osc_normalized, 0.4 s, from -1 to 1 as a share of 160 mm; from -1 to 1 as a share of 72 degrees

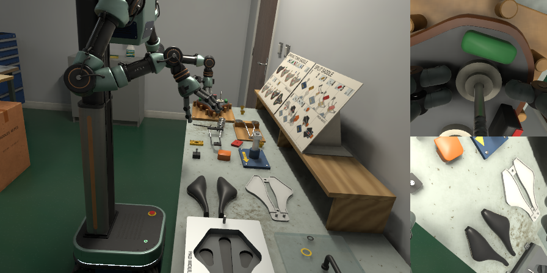R 380 -300 207, 55 -11 -83, 68 -51 52, 126, tips 0 -75 146, 12 74 147, -12 74 147. L 420 449 59, 1 2 -100, -26 97 2, 48, tips 0 33 129, 12 -32 130, -12 -32 131. Base. Camera 334 -1387 557, 5 93 -38, 100 -2 9

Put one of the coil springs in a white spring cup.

[0.000, 0.000, 0.000, 0.000, 0.000, 0.000, -1.00, 0.000, 0.000, 0.000, 0.000, 0.000, 0.000, 0.000, 0.000, 0.000, 0.017, -0.053, 0.389, -0.001, -0.021, 0.042, 0.25, 0.000, 0.000, 0.000, 0.000, 0.011, -0.002, 0.000, 0.011, -0.002, 0.000, 0.000, 0.000]
